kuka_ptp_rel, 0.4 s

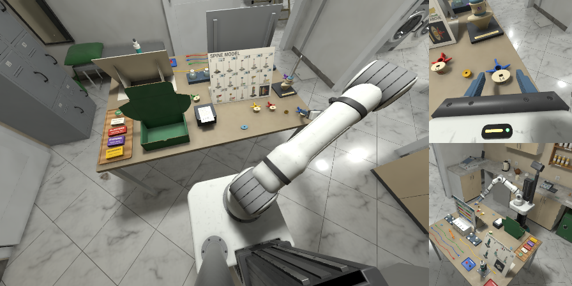R joints 67 52 96 99 43 39, 458 -563 65, 80 -18 -57, -22 -98 0, 66. Torso joints 501. Base. Head -13 59. Camera -11 135 717, 50 -11 -86, -22 -98 0

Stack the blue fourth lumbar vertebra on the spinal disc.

PTP_REL {A1 -0.83, A2 1.36, A3 -1.22, A4 1.39, A5 -0.64, A6 -0.37}
